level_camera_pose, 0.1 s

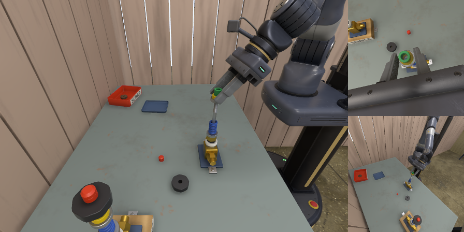R 108 211 403, -63 77 -6, -9 1 100, 33. Base. Camera 444, -1 56 83, 100 3 0
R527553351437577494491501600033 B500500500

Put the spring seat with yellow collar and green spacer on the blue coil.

R527553352437577494492500600000
